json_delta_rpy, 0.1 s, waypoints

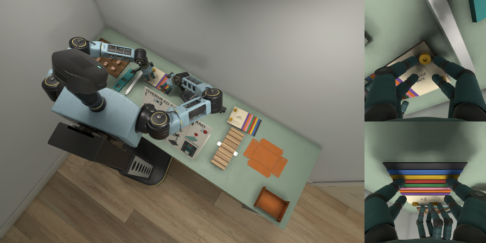R 454 -74 790, 13 56 -82, -98 21 0, 69, tips 18 -43 131, 19 43 130, -19 44 131, -19 -44 131. L 462 50 798, 6 -6 -100, 72 69 0, 26, tips 19 22 131, 19 -21 131, -19 -21 131, -19 21 131. Base. Camera -109 -419 2009, 27 12 -95, 35 -94 -2

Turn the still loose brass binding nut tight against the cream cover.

{"right": {"position": {"x": -0.9, "y": -0.1, "z": -6.2}, "rotation": {"roll": -0.5, "pitch": 0.1, "yaw": -0.3}, "grip": 0.65, "thumb": {"thumb_x": 0.8, "thumb_y": -2.1, "thumb_z": 0.2}, "index": {"index_x": 0.0, "index_y": 2.0, "index_z": 0.4}, "middle": {"middle_x": 0.0, "middle_y": 0.4, "middle_z": 0.0}, "ring": {"ring_x": 0.0, "ring_y": 0.6, "ring_z": -0.1}}, "left": {"position": {"x": 0.5, "y": 0.5, "z": -0.7}, "rotation": {"roll": 0.0, "pitch": 0.0, "yaw": 1.2}, "thumb": {"thumb_x": 0.0, "thumb_y": -0.2, "thumb_z": -0.1}, "index": {"index_x": 0.0, "index_y": 0.1, "index_z": 0.1}, "middle": {"middle_x": 0.0, "middle_y": -0.3, "middle_z": 0.1}, "ring": {"ring_x": 0.0, "ring_y": 0.5, "ring_z": 0.2}}, "base": {"forward": -0.2, "left": 0.3, "turn_left": 0.0}}
